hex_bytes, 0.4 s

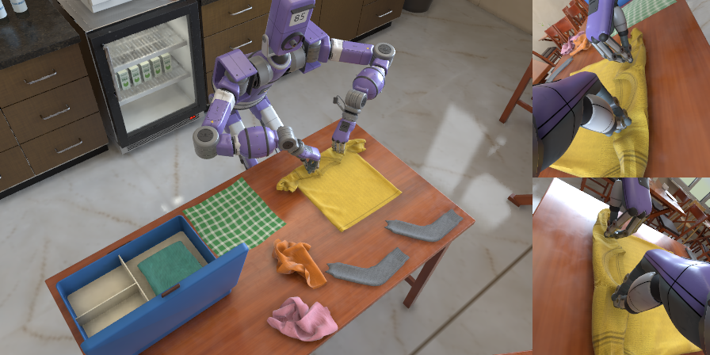R 215 1449 1275, 1 100 0, 98 -1 19, 0, tips 15 45 124, 22 51 126, 6 47 126, -13 47 122. L 339 1450 1378, 0 100 -1, 44 1 90, 0, tips 13 -49 123, 22 -48 125, 2 -47 125, -13 -47 122. Base. Camera 1486, 3 77 64, 100 -3 0

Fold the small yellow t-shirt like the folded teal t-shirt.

87F7CA76781E7FB7C5FFF7CC6678D58189038817F68B084680D82780087183576D7EE80A847FFF7CD99E8C58166FE86C7F37598458007CC800800800800
